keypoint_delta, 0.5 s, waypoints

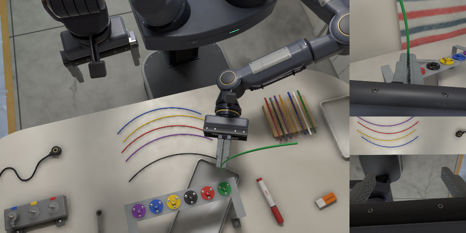R -142 570 319, 0 100 0, -95 0 -32, 110. L 113 765 155, -17 -1 -99, -97 18 17, 3. Camera 941, 0 94 35, 100 1 0

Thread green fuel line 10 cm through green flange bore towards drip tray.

R499500500501500500501500500 L472515463563500493555504503
